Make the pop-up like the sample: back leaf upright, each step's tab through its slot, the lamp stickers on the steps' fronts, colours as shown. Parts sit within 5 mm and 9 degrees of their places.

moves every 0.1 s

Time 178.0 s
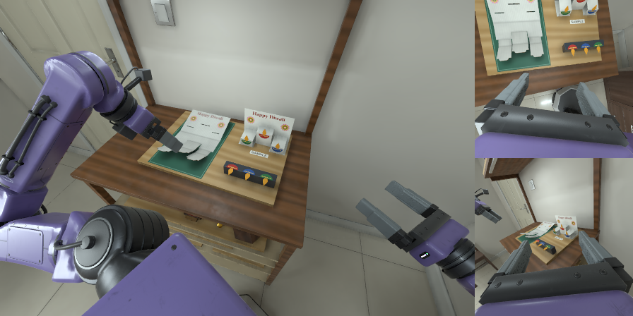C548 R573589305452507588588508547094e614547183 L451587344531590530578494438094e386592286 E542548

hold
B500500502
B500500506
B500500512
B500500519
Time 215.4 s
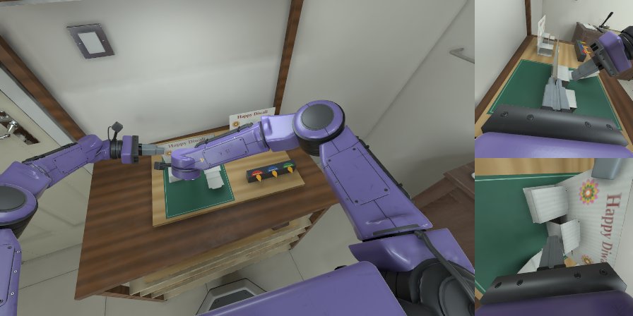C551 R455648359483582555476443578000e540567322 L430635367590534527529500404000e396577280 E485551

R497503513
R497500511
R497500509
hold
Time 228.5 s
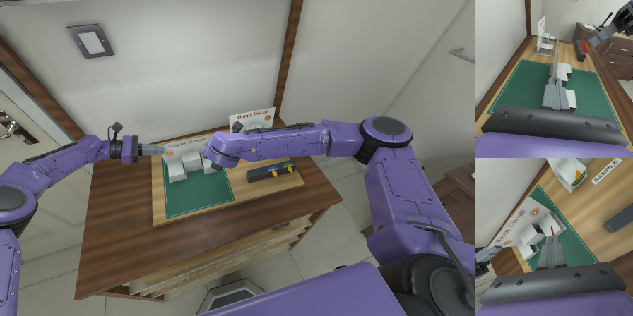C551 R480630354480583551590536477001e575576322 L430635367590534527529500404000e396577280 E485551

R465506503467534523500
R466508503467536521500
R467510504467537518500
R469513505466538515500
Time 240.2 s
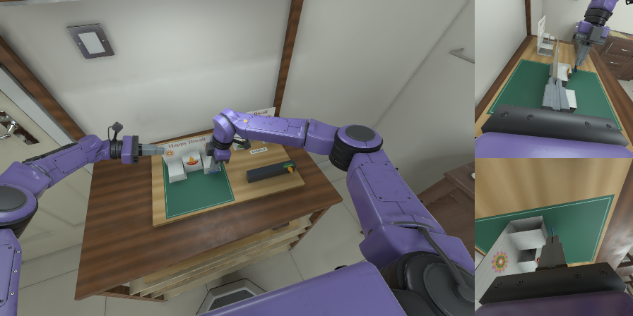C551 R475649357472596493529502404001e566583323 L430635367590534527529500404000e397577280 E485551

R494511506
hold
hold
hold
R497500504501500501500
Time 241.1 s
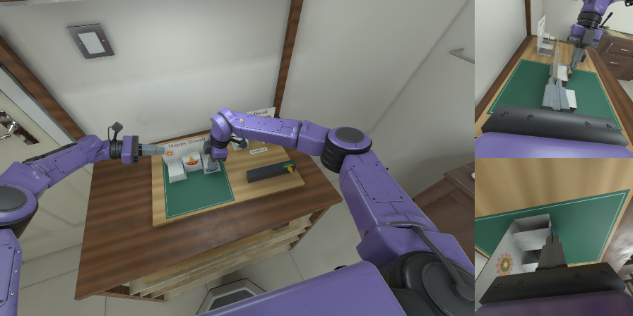C551 R473651361471595493529502404001e561585324 L430635368590534527529500404000e397577280 E485551

R497500509
hold
hold
hold
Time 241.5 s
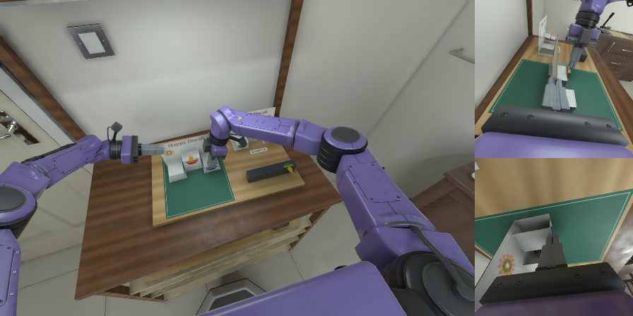C551 R472651363471596493529501404001e559585324 L429635368590534528530500405000e396577280 E485551

R499500502501500501517
hold
hold
hold
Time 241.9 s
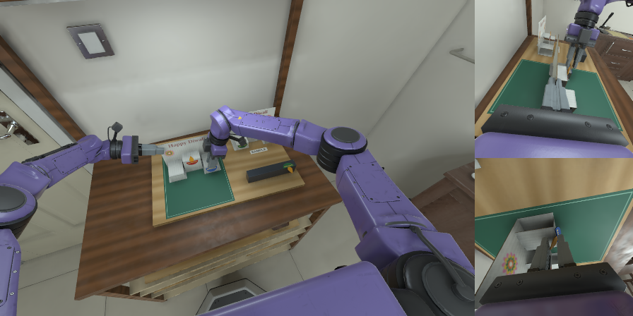C551 R472651363471595493529502404018e559585323 L430635368590534528529500404000e396577280 E485551

hold
hold
hold
hold
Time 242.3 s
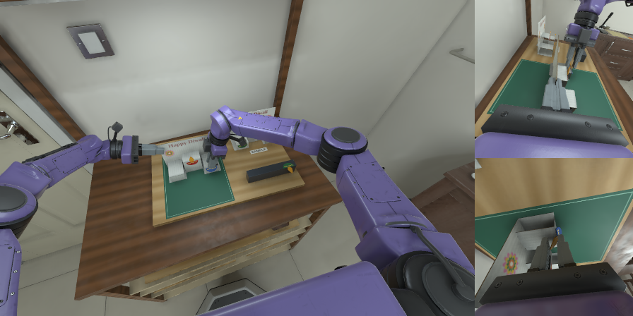C551 R472651363471595493529502404018e559585324 L430635368590534527529500404000e397577280 E485551

R501500497
R502500494
R503500492
R503500491
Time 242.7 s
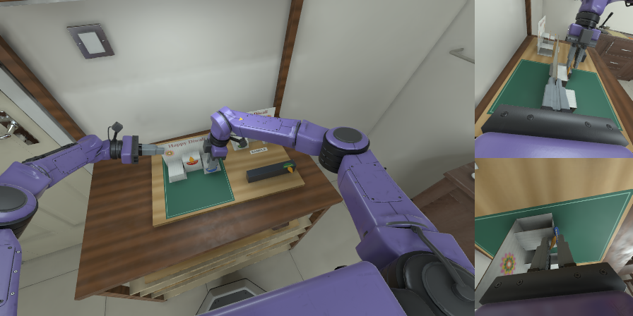C551 R473651362471595493529502404018e560585323 L430635368590534527529500404000e397577280 E485551

R502500491
R502500492500500500482
R502500493
R502500494
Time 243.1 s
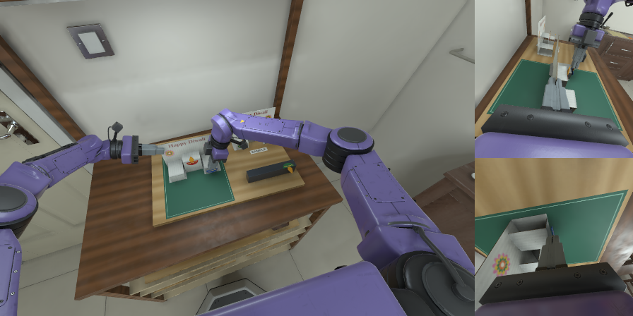C551 R473651359470595494529503404001e563585323 L430635368590534527529500404000e397577280 E485551

hold
R501500497
hold
hold
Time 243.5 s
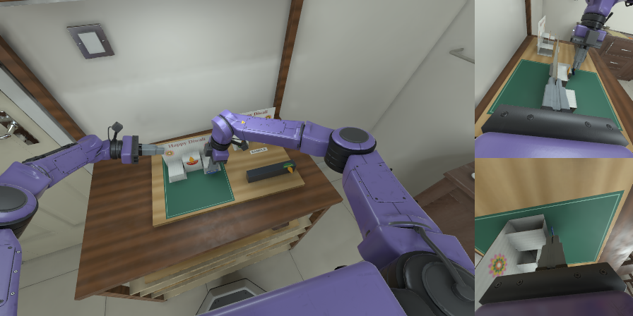C551 R474651358470595494529503404001e563585323 L430635368590534527529500404000e397577280 E485551

hold
hold
R499500505
R498500509499500499500
R497500512
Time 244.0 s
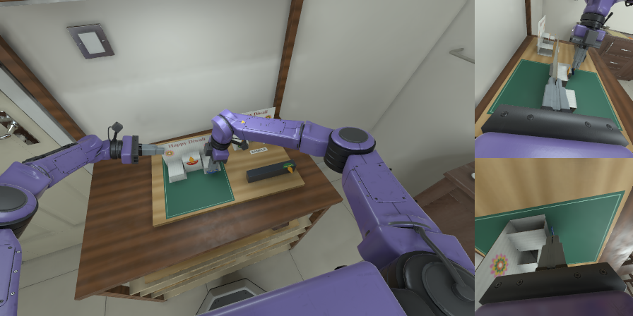C551 R474651359471595493529502404001e563585323 L430635368590534527529500404000e396577280 E485551

R497500511
R497500510
R497500509
R497500509
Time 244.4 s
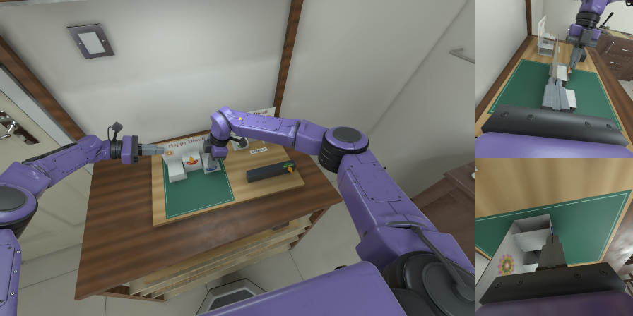C551 R473651362472596492530501404001e559585324 L429635368590534528529500404000e396577280 E485551

R497500509
hold
hold
R498500503
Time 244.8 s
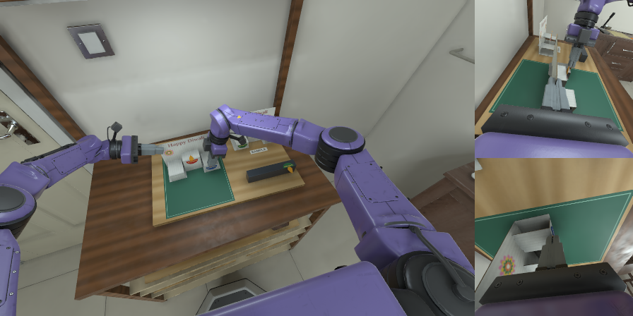C551 R472651363472596491530500405001e557585324 L429635368590534529531501405001e396577280 E485551

hold
hold
R498500502501501501517
hold
hold
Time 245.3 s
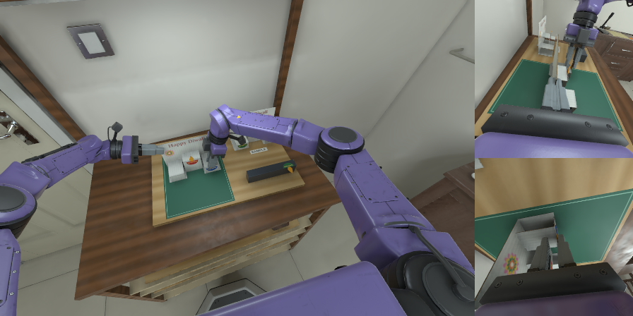C551 R472651364472596492529501404018e557585324 L430635368590534528530500405000e396577280 E485551

hold
hold
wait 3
R501495498
R502490495501500500508
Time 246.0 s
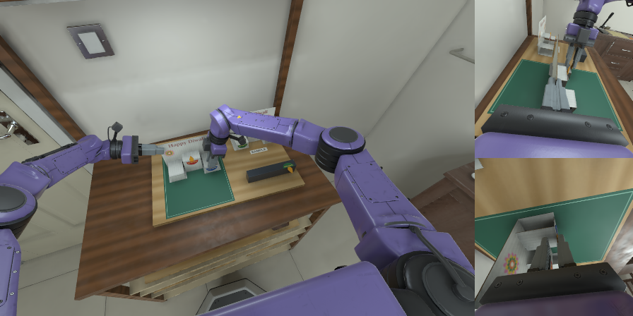C551 R472651363471595492529501404018e558585324 L430635368590534528529500404000e396577280 E485551

R504480494
R505475495504499500500
R510475496510493499500
R514480495519485498500
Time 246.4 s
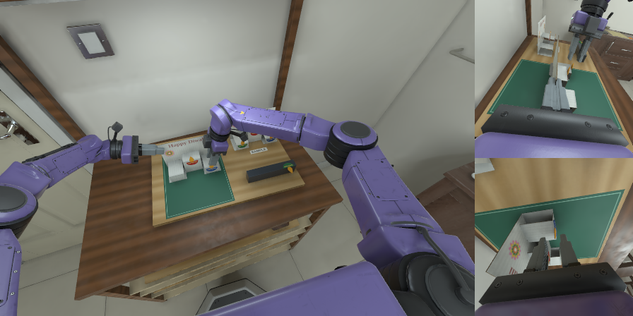C551 R474643362472596498532507406026e562581324 L430635368590534527529500404000e397577280 E485551

R521486495527476496500
R525488495533468494500
R529491495536464490500
R531492494537462486500
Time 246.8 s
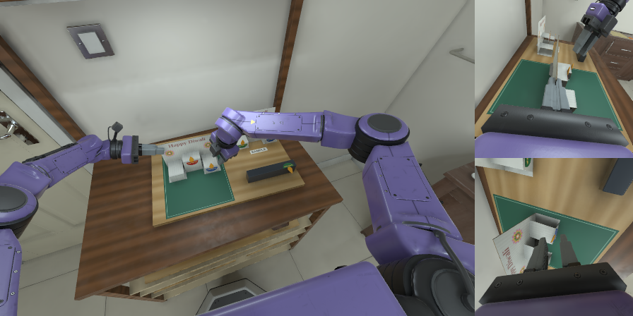C551 R482640360475594524563534430026e573574322 L430635368590534527529500404000e397577280 E485551

R534494493536462482500
R536495492535463479500
R539496492535465476500
R541497492534467473500
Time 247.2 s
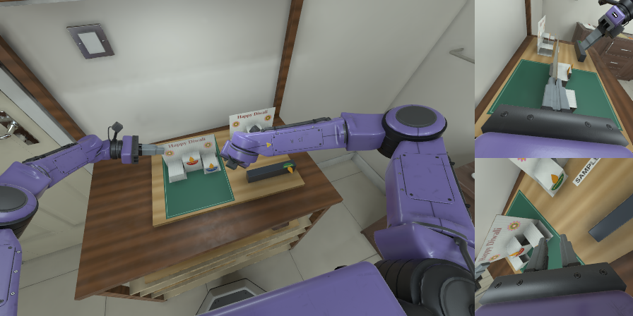C551 R494638358480584551591535478026e583567319 L430635368590534527529500404000e397577280 E485551

R543498492534469470500
R545499492533471467500e511480491
R545500491532473464500e505480493
R546501491531476461500
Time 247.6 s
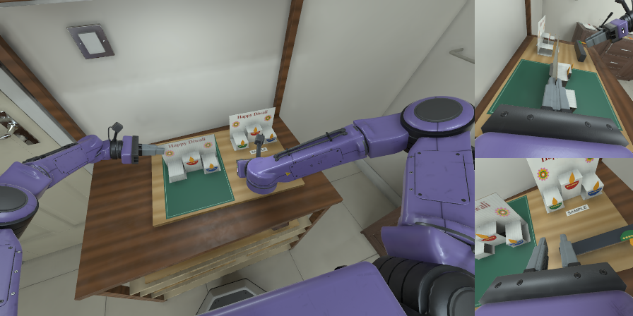C551 R508638355487566574598500518026e588560316 L430635368590534527529500404000e397577280 E485551

R546502491530479458500
R546502492529482457500
R546503492528484455500
R545504492528487453500
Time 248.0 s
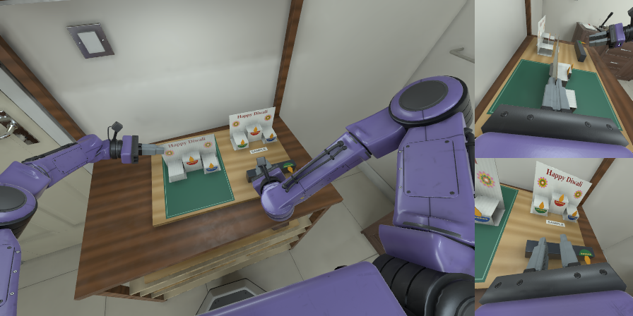C551 R523638352496543590580448529026e580552317 L430635368590534527529500404000e396577280 E485551

R544506493527491451500
R541506494525493450500
R539508494520494449500
R537511494513494449500
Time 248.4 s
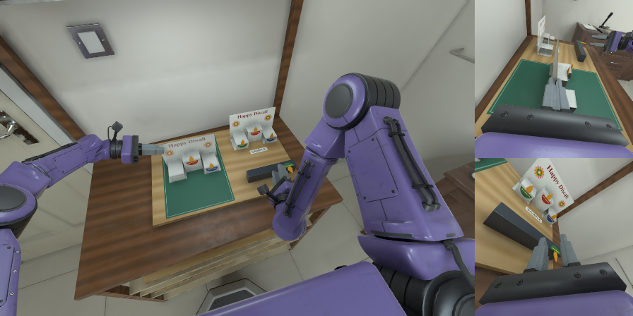C551 R537641349503518598536408516026e551551320 L430635367590534527529500404000e397577280 E485551

R536516495507495455500
R533520497503496464500
R527522499501498477500
R521522500500499488500
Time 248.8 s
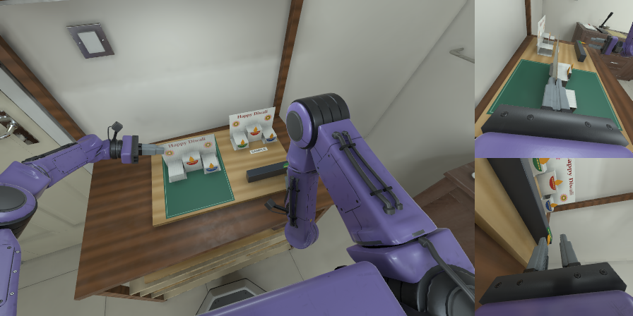C551 R547647348504513599498401513026e535560320 L430635367590534527529500404000e396577280 E485551

R512515500
R506509500
hold
hold
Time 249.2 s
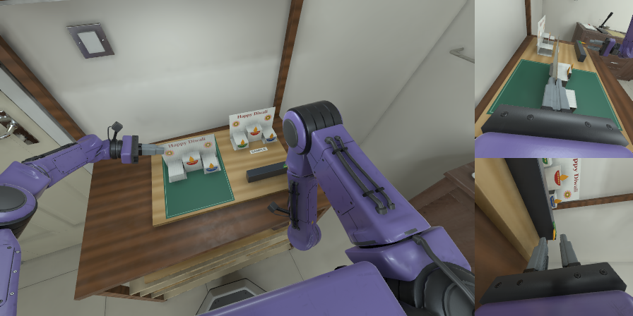C551 R550650348505513599496401513026e535564320 L430635367590534527529500404000e396577280 E485551

hold
R500500505
R500500509
R501500516
R501500520
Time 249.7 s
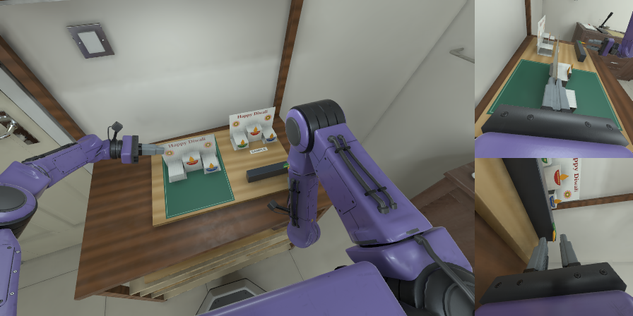C551 R550650350505513599496401513026e536563321 L430635367590534527529500404000e396577280 E485551

R501501520
R501501517
R500501510
R500500505500500500474
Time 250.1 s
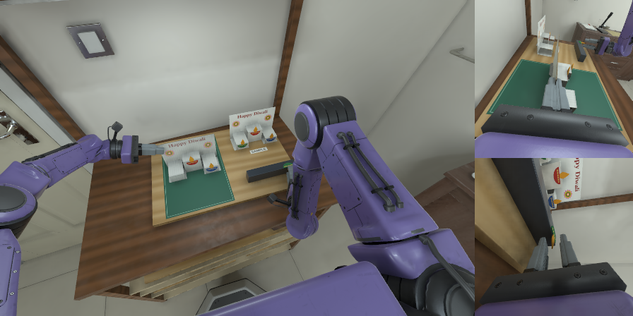C551 R550650356505513599496401513026e540562321 L430635367590534527529500404000e396577280 E485551

hold
hold
hold
R500500500
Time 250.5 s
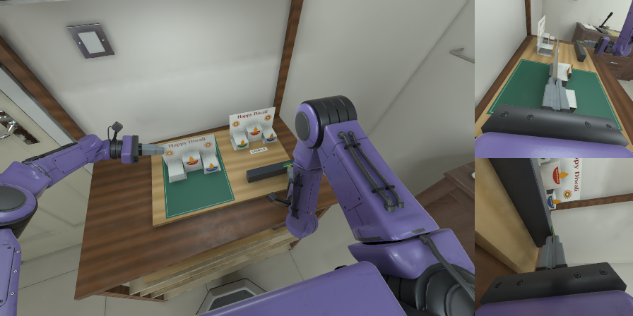C551 R550650357505512599496401512001e540562322 L430635368590534527529500404000e396577280 E485551

R499494500
R498487501499500501500
R494479502499500505500
R488474504499501511500
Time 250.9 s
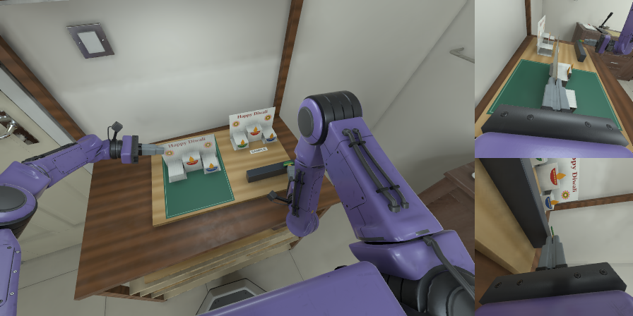C551 R549647357505513599497401513001e541558321 L430635367590534527529500404000e396577280 E485551

R481473504497502523500
R475475503494504535500
R468479501489505544500
R461482499484506548500
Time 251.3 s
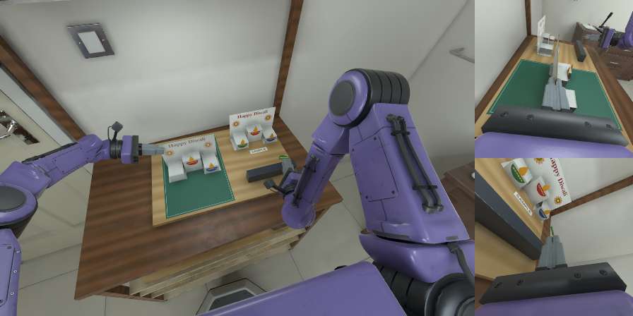C551 R542639358503520598529406518001e555546319 L430635367590534527529500404000e397577280 E485551

R454484497480507549500
R449486495477509549500e573497483
R445489493476511548500
R441492492475513546500
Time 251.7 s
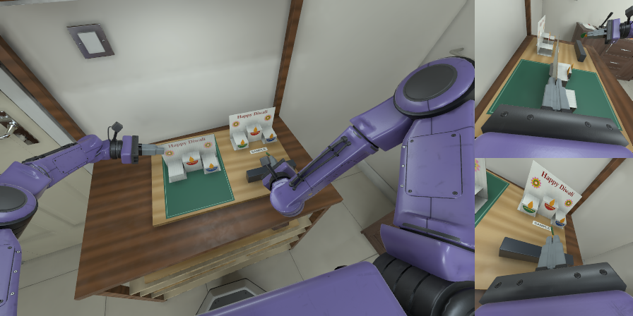C551 R527634356496542591575441531001e579544314 L430635367590534527529500404000e396577280 E485551

R439494491474516544500
R436496491472519543500
R435498490471522541500
R433501489470525539500
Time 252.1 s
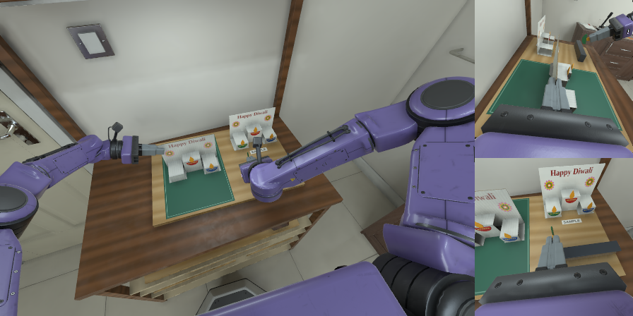C551 R507633353487563577597492523001e584552315 L430635367590534527529500404000e396577280 E485551

R433504489469527536500
R432506488468529534500
R433508488467531532500
R434510488466532529500
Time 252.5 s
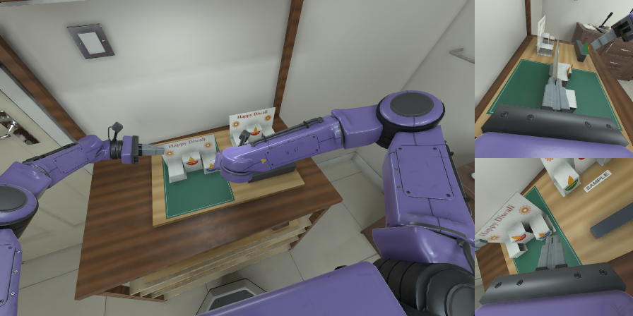C551 R486634350480580557594532487001e576561321 L430635367590534527529500404000e397577280 E485551

R436512489465534526500
R438514490465535523500
R441515492464537520500
R444517493464538517500
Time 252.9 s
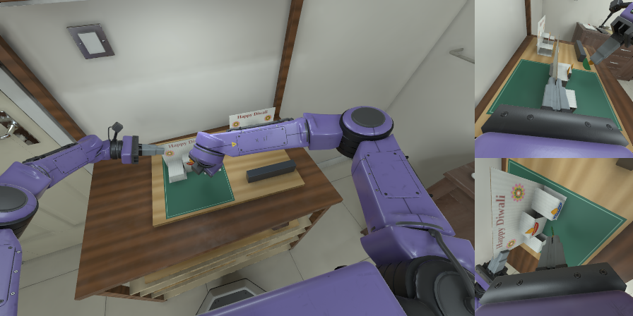C551 R466637347474591533569541440001e562573324 L430635367590534527529500404000e397577280 E485551

R449519494464538514500
R453521495464536510500
R458524498467526506500
R462526501471515504500
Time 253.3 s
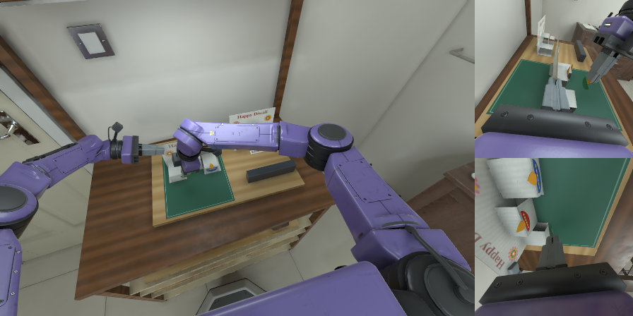C551 R450643346470595507534517408001e548583323 L430635367590534527529500404000e397577280 E485551

R470527504481506502500
R479524506
R488517504496500501500
hold
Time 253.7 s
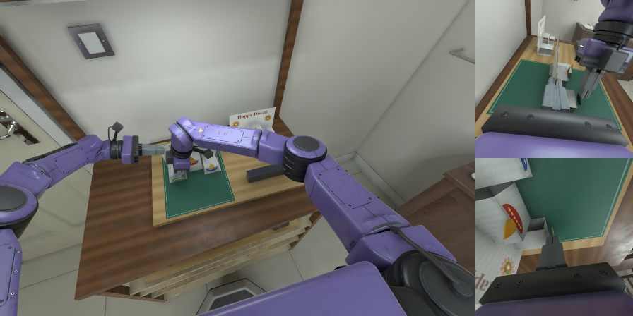C551 R442650348469595493529502404001e537589320 L430635367590534527529500404000e397577280 E485551

hold
hold
hold
hold
hold
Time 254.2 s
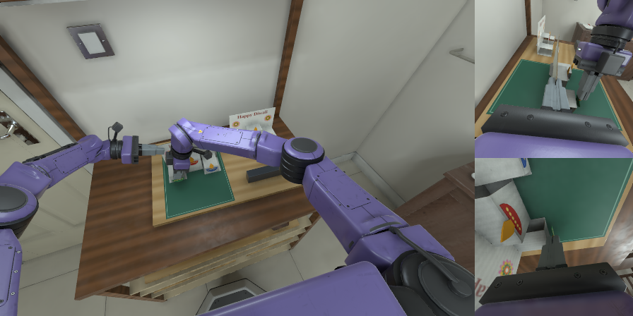C551 R442651348468594492529502404001e536589320 L430635367590534527529500404000e397577280 E485551

R496501504500500499500
R493501508
R492501510
R495501511
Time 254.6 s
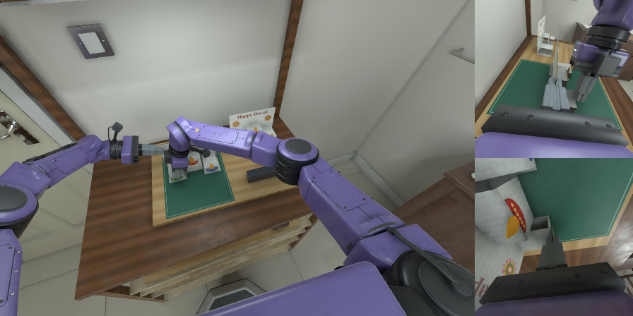C551 R440652350469595492529501404001e533589319 L430635367590534527529500404000e397577280 E485551

R497500509
R498500508
R498500507
hold
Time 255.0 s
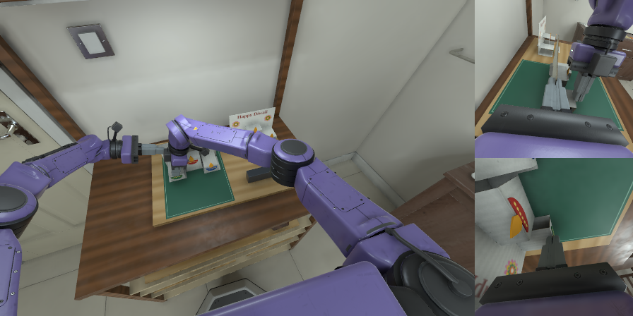C551 R439652352470595491530500404001e530589318 L429635368590534528530501404000e396577280 E485551

hold
R499500504502501500517
hold
hold
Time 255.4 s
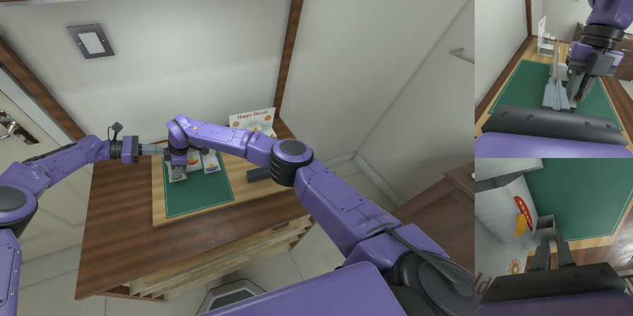C551 R439652353470595492529501404018e529589317 L430635368590534528529500404000e396577280 E485551

hold
hold
hold
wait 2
R500493500 L500501499500500500526
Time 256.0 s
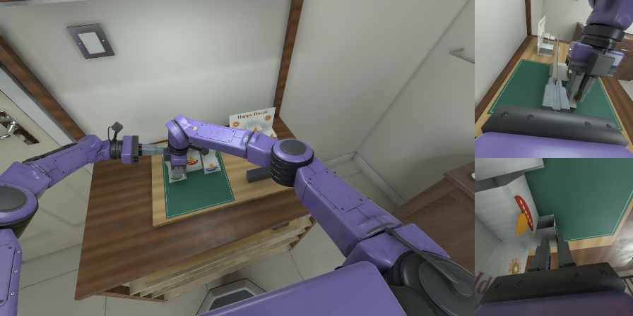C551 R439652353470595493529502404018e529589317 L430635368590534527529500404000e397577280 E485551

R500486499500500500532
R501477499 L500499500500500500500
R503471497 L499498500
R508463493 L493496498
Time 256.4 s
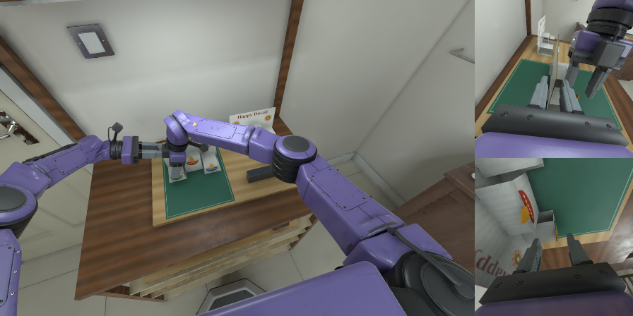C551 R440646352470595493529502404050e531586318 L430635367590534527529500404026e397577280 E485551

R515458489 L485493495500500500524
R528461487503500501500 L474489489
R541468486507500502500 L467484482
R554478488511500503500 L465480470e473472476
